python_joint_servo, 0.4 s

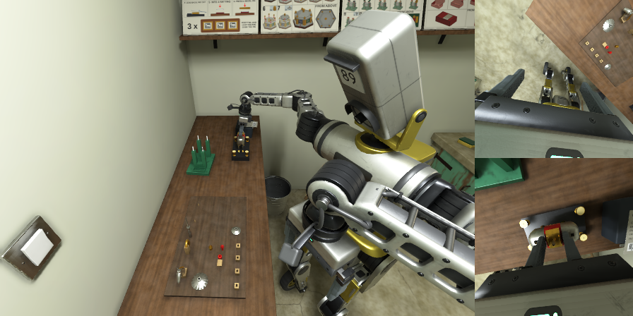R joints 100 130 -103 75 -91 74 -23, 65 -723 138, 15 -9 -98, -52 -86 0, 34. L joints 119 40 -91 107 117 -100 69, 379 140 378, 0 0 -100, 0 -100 0, 110. Torso joints 478. Base. Camera 596 275 809, -36 -71 -61, -88 47 -3
right.servo_j([1.747, 2.263, -1.792, 1.316, -1.587, 1.298, -0.400])
right.gripper.move(0.034)
left.servo_j([2.074, 0.694, -1.588, 1.863, 2.034, -1.745, 1.207])
left.gripper.move(0.110)
torso.move(0.478)
base.move(0.000, 0.000, 0.000)

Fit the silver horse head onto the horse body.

right.servo_j([1.695, 2.269, -1.680, 1.345, -1.578, 1.376, -0.383])
left.servo_j([2.079, 0.692, -1.585, 1.857, 2.039, -1.751, 1.205])
torso.move(0.475)
